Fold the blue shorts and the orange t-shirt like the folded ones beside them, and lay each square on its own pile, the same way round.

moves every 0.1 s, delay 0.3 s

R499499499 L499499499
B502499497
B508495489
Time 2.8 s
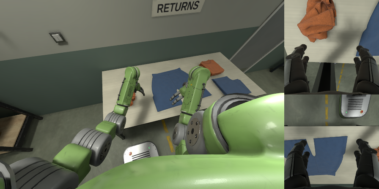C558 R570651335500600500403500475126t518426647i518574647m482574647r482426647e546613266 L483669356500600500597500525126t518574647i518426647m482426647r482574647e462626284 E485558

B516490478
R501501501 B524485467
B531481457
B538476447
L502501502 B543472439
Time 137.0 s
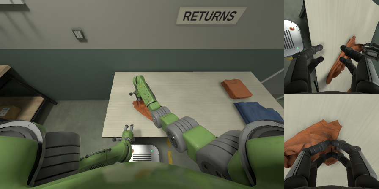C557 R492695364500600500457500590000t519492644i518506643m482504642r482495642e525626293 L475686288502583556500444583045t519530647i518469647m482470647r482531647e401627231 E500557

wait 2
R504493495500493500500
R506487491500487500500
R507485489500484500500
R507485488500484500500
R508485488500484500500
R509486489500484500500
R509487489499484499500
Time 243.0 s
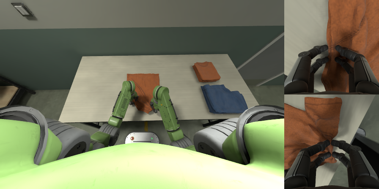C563 R525681312499600499535500406000t518490643i518506642m482507643r482491643e549637242 L478697335503600504568495574018t519517646i518483646m482485645r482517646e453639260 E500563

Lt500476485i500533477m500534477r500466477
Lt500475485i500534476m500535476r500465476
L500501499
L500502499
Li500535476m500535476
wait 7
L499500499
L499498498499499500500
R500500500 L499496498
L500494499500499501500
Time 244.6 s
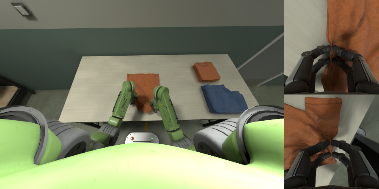C563 R525681312499600499535500406000t518490643i518506642m482507643r482491643e549637242 L477697335503600504568495573000t519509643i518492643m482492643r482508643e453639259 E500563

R500500499 L500493499500499501500
R500500499 L500494498
L499494498499499500500
R500501500 L499494498499498500500
L499494499
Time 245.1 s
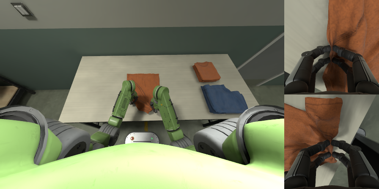C563 R525681312499600499535500406000t518490643i518506642m482507643r482491643e549637242 L477695334502600503566497575000t519509643i518492643m482492643r482508643e453638259 E500563

L499494498500499501500
R499500499 L499494498500499501500
L500494498499499500500
R500500499 L499494498499498500500
R500501499 L498494497
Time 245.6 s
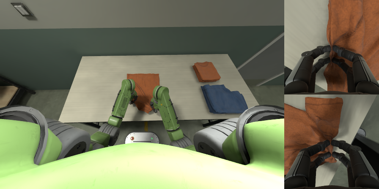C563 R525682313500600499535500406000t518490643i518506642m482507643r482491643e549637242 L477692334501600502565498576000t519509643i518492643m482492643r482508643e453638260 E500563

R500501500 L499494497499498500500
L499494497
R500500500501499499500 L499494497500498501500
R500501499 L498495496500498501500
R500501499 L497496495499498501500
